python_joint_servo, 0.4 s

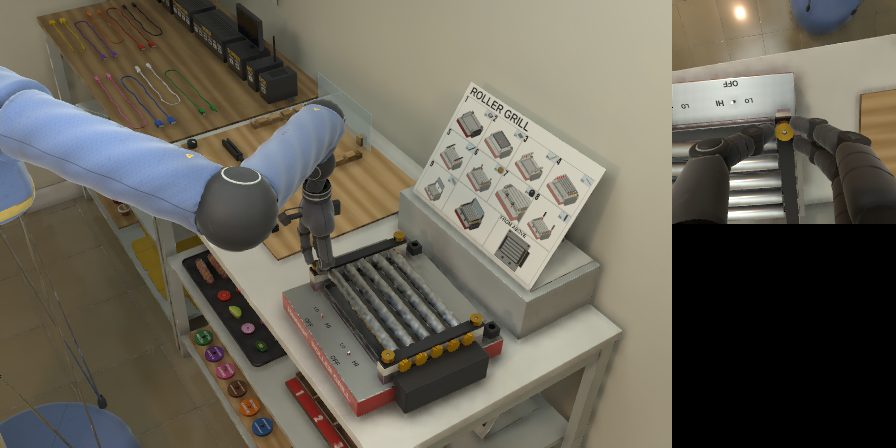R joints 83 72 -99 111 -76 -8 58, 617 -512 1018, 1 1 -100, 33 95 1, 20, tips 0 -23 175, 15 16 176, -15 23 177. Torso joints 906. Base. Camera -150 -1535 2160, 48 61 -63, 78 -62 0
arm.servo_j([1.457, 1.250, -1.723, 1.938, -1.333, -0.131, 1.007])
arm.gripper.move(0.020)
arm.move_thumb(0.000, -0.023, 0.175)
arm.move_index(0.015, 0.016, 0.176)
arm.move_middle(-0.015, 0.023, 0.177)
torso.move(0.906)
base.move(0.000, 0.000, 0.000)

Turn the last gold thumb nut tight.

arm.servo_j([1.451, 1.262, -1.719, 1.934, -1.311, -0.115, 0.988])
arm.gripper.move(0.000)
arm.move_thumb(0.000, -0.008, 0.171)
arm.move_index(0.015, 0.008, 0.174)
arm.move_middle(-0.015, 0.012, 0.174)
